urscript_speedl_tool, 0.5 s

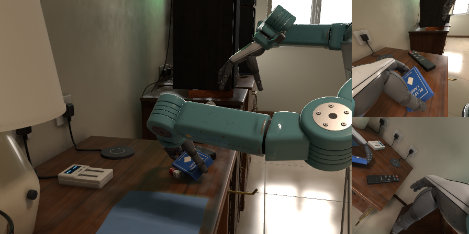R 199 147 1023, 0 100 0, -97 0 26, 96, tips 15 -12 123, 21 106 124, 4 106 125. L 35 297 773, 49 82 31, 53 0 -85, 87, tips 15 4 124, 21 -97 125, 4 -98 125. Camera 336, 0 23 97, 100 1 0

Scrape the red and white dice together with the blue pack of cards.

speedl(in_tool([0.000, 0.000, 0.000, 0.00, 0.00, 0.00]), a=5) # right
rq_move(0) # right
set_thumb([0.000, 0.000, 0.000]) # right
set_index([0.000, 0.000, 0.000]) # right
set_middle([0.000, 0.000, 0.000]) # right
speedl(in_tool([-0.036, -0.003, -0.026, 0.10, -0.01, -0.14]), a=5) # left
rq_move(64) # left
set_thumb([0.000, 0.000, 0.000]) # left
set_index([0.000, 0.000, 0.000]) # left
set_middle([0.000, 0.000, 0.000]) # left
